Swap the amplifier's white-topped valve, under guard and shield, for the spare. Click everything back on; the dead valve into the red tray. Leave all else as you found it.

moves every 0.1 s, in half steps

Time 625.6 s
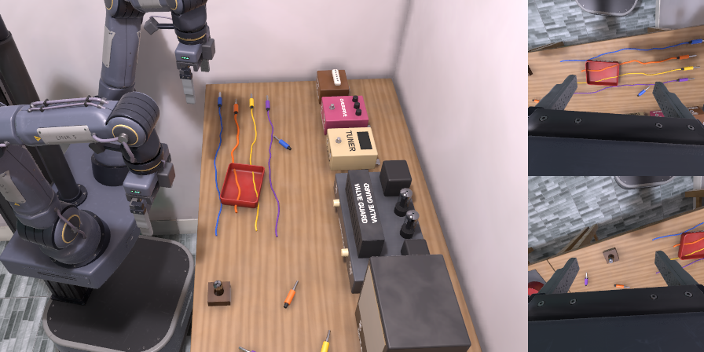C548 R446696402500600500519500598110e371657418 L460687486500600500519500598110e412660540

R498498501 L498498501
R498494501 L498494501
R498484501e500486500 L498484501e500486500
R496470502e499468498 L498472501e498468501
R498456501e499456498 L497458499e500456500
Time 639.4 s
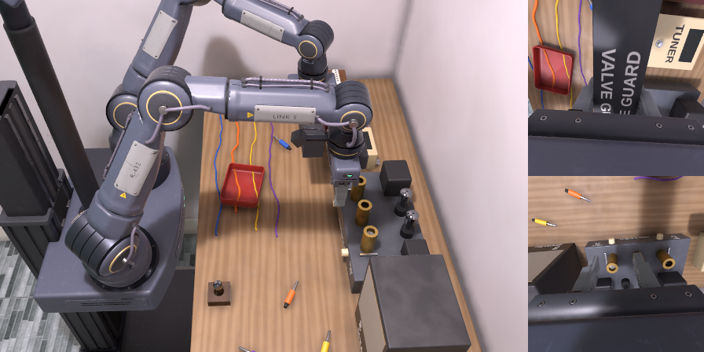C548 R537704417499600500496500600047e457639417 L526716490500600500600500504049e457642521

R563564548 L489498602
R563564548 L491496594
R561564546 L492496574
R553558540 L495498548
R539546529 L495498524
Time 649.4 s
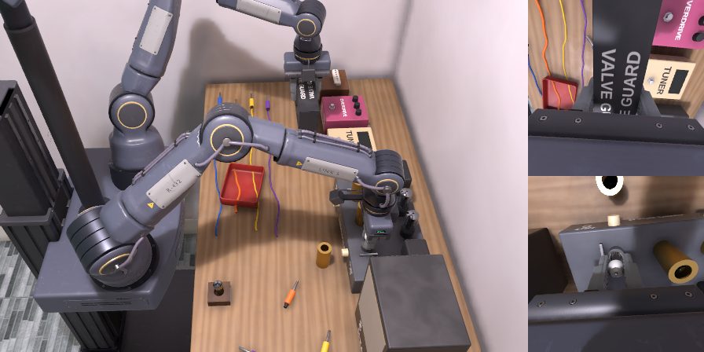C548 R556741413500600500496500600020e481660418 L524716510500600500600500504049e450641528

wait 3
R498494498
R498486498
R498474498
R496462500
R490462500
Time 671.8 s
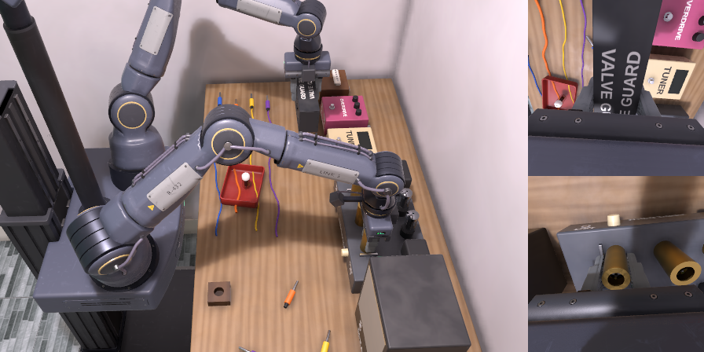C548 R557742413500600500496500600031e481660417 L524717510500600500600500504049e450641528

hold
R498496500500500500513
hold
hold
hold
hold
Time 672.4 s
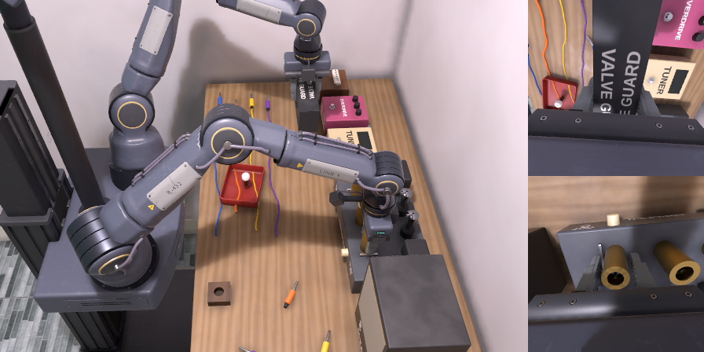C548 R557741413500600500496500600044e481660417 L524716510500600500600500504049e450641528

hold
R498488498
R496470498
R496444498e492490498 L498498488
R496420498e490486496 L499498470
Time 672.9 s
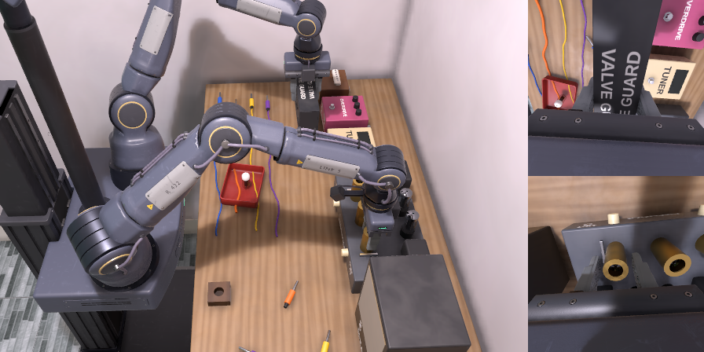C548 R557736413500600500496500600044e480658416 L524716509500600500600500504049e450641528

R488412498500500502526e484478494 L502498444
R472424493e474466493 L505496418
R448446488e456452497 L505498400
R421464482e432438496 L505498394
R407474473e420434490 L505498394
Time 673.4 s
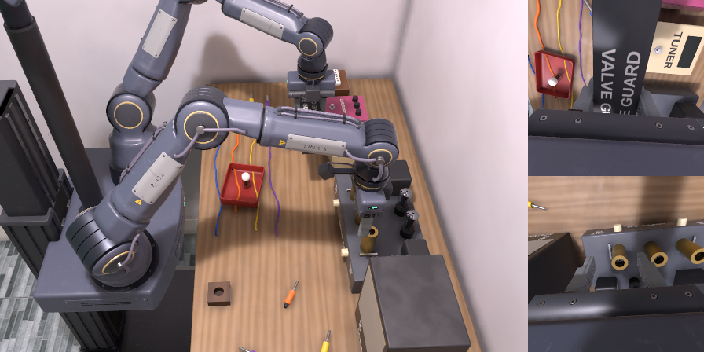C548 R546719411499600500496500600067e469646415 L526717488500600501600500504049e457642521

R403478465500500500500e421438482 L505498394
R407480451e425444472 L505498392
R412482439e429452462 L507498392
R422486428e439464454 L511498394
R432488420e449472450 L521498399
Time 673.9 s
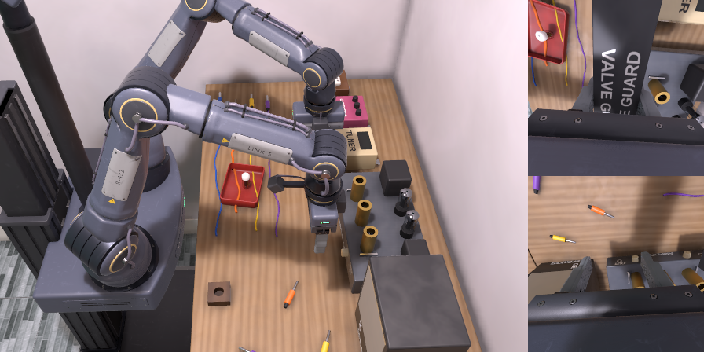C548 R525714399500600501496499600070e449632406 L528716463500600501600500504049e468645507

R439490414e456476449 L537498407
R441490412e456480445 L555500414
R443490416e458484445 L568500428
R446490420e460488447 L578500438
R454492433e467492457 L573500452
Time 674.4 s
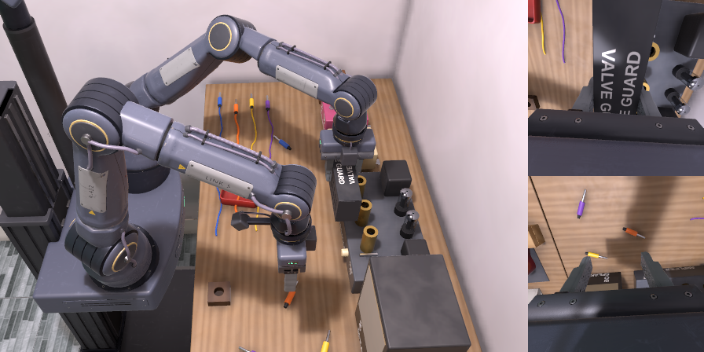C548 R508712375500600501496499600070e436627391 L544716438499600501600500504049e482659486

R467494455 L559504466
R479496473 L545504477
R484496484 L535506483
L520518489
L510526494
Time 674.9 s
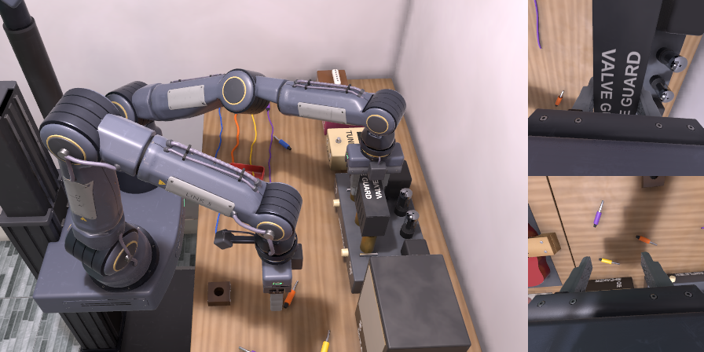C548 R503711366499600501496499600070e431626385 L555720431500600500600500504049e487677467

L504516502
hold
hold
hold
hold
L496498504
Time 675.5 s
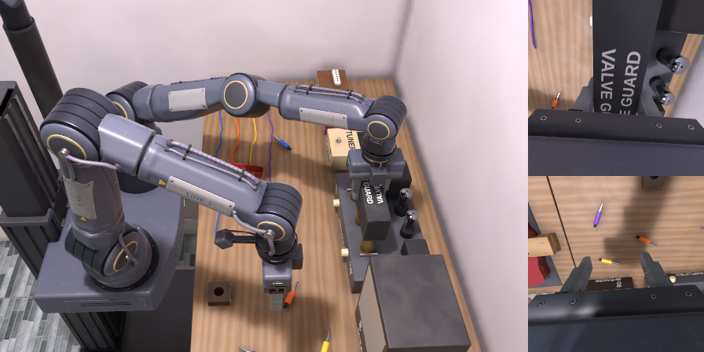C548 R503711367499600500496500600070e432626385 L556722431500600500600500504049e488678467

R496496504 L494498506
L494498508
hold
hold
hold
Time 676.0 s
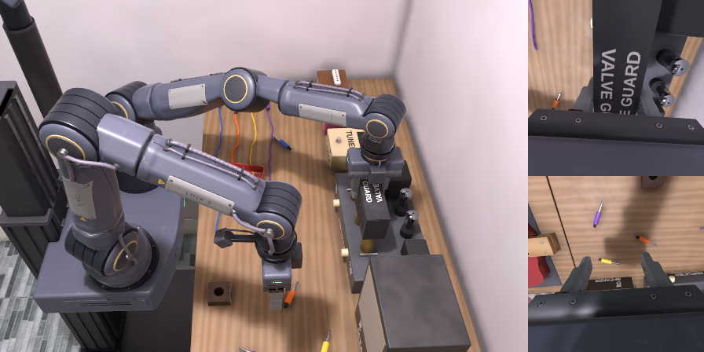C548 R503711367499600500496500600070e431626385 L556722432500600500600500504049e488676469

L496512500
L498528502
L498548502
L498560502
L496558502
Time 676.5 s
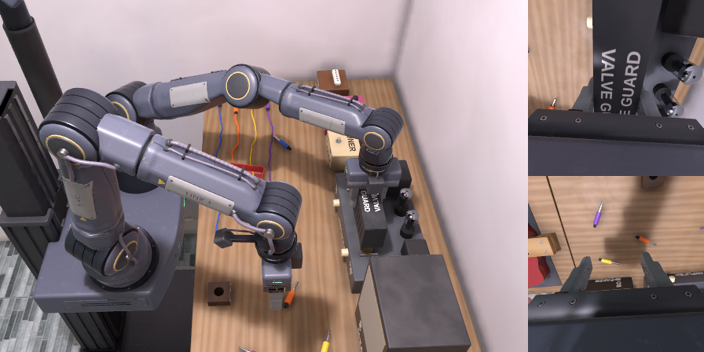C548 R503711367499600500496500600070e431626385 L556730431500600501600500504049e489676472

L496542502
L498528502
L498518502
L498508502
hold
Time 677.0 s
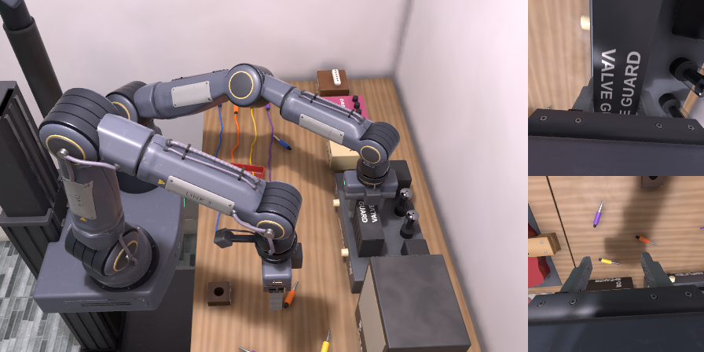C548 R503711367499600500496500600070e431626385 L556739431500600500600500504049e490678474

hold
L496504502
L496512502
L498518502
L498528502
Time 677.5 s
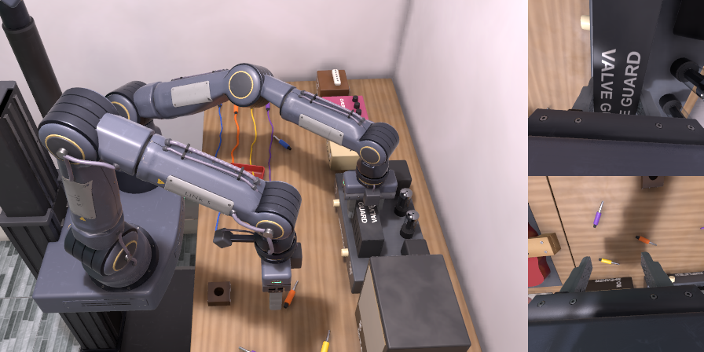C548 R503711367499600500496500600070e431626385 L556740431500600500600500504049e490678474

L498530502
hold
hold
L498516502
L496506502
L498500502
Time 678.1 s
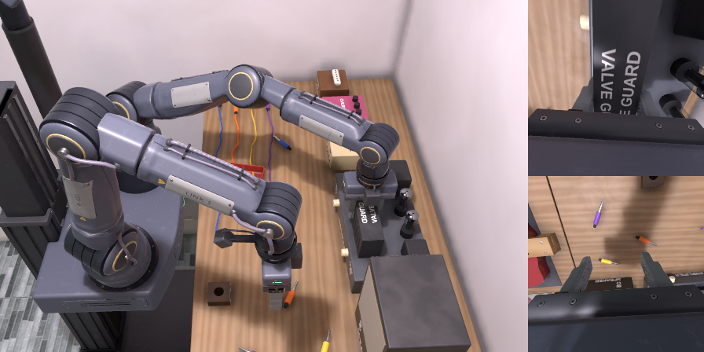C548 R503711367499600500496500600070e432626386 L556740431500600500600500504049e490678474

L498496502
L498494502
hold
hold
L498496502500500500517
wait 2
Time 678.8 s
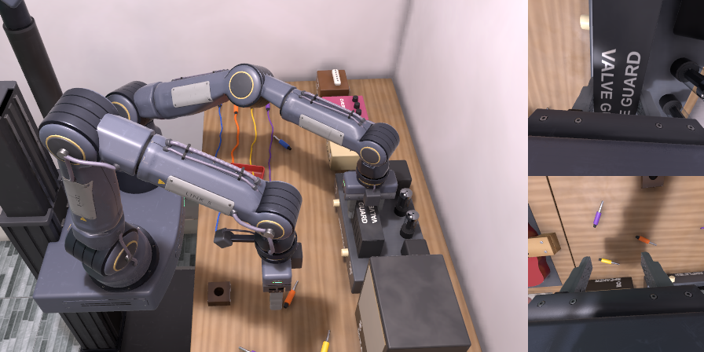C548 R503711367499600500496500600070e431626385 L556740431500600500600500504049e490678474

hold
L496496502
hold
L496488502
L496470502
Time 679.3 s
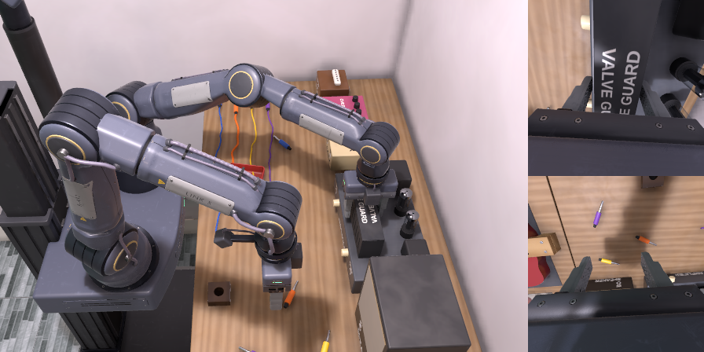C548 R503711367499600500496500600070e431626385 L556739431500600500600500504066e490677474

L496444502
L496418500
L488412506500500498514
L473426517
L457446533
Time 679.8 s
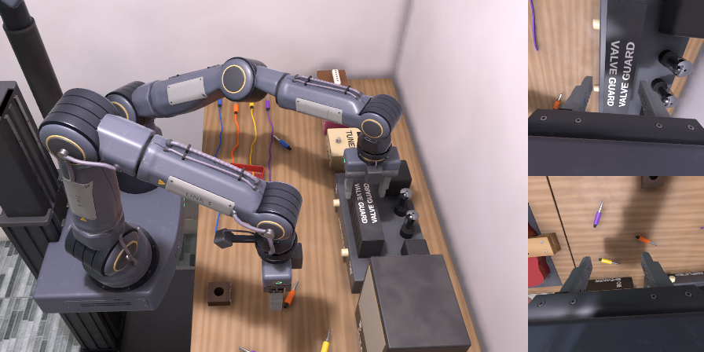C548 R503711367499600500496500600070e431626385 L553721433501600500600499504066e486670474

L443470544
L430482550e465428591
L420488556e455434591
L412486561
L410486561
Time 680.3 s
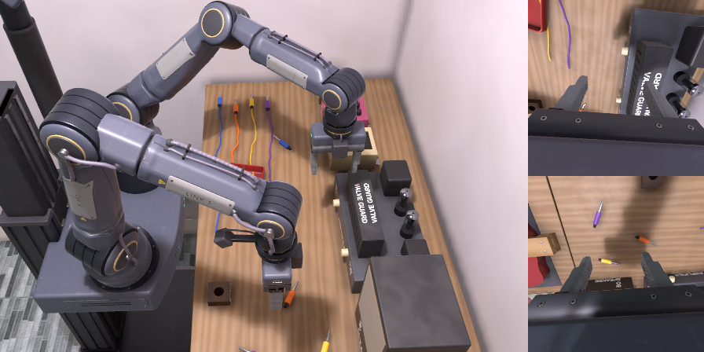C548 R503711367499600500496500600070e431626385 L535715446502600500600498504080e474650496

L410484561
L414486559
L418486558
L437490544
L455492531500500502500
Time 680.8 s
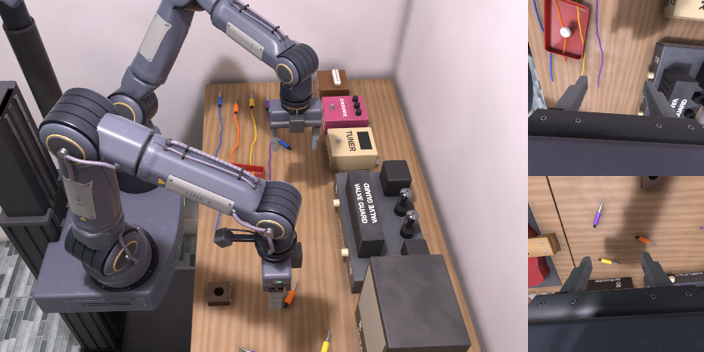C548 R503711367499600500496500600070e431626385 L514712461502600500600498504080e456638512

L478496515
hold
hold
hold
hold
hold
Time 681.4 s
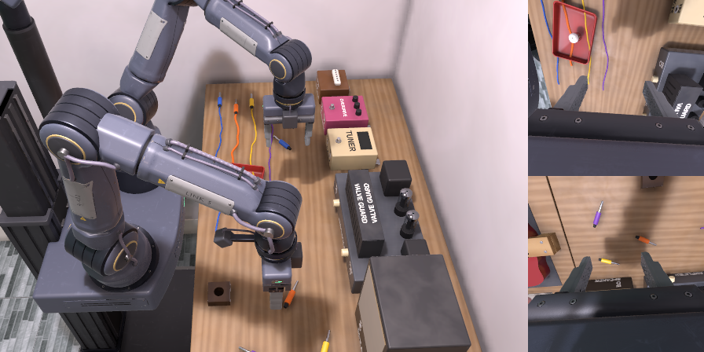C548 R503711367499600500496500600070e431626385 L512711462501600500600499504080e454637513

hold
L500498498
hold
hold
hold
hold
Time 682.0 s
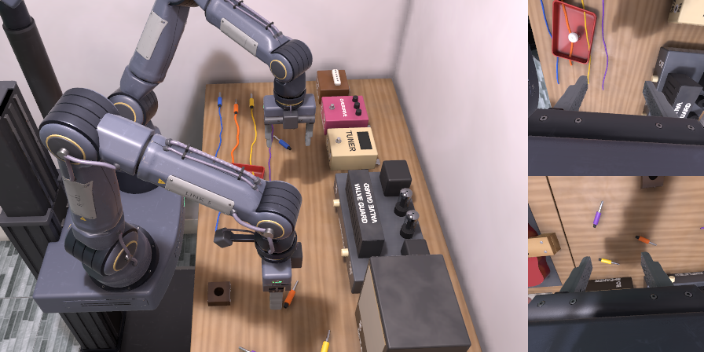C548 R503711367499600500496500600070e431626385 L512711462501600500600499504080e454637513

hold
hold
hold
hold
hold
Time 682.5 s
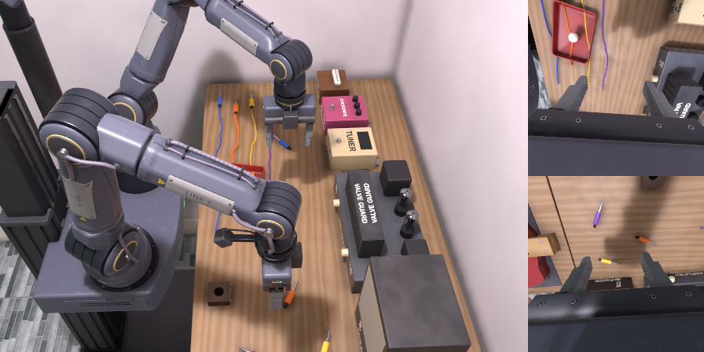C548 R503711367499600500496500600070e431626385 L512711462501600500600499504080e454637513

done
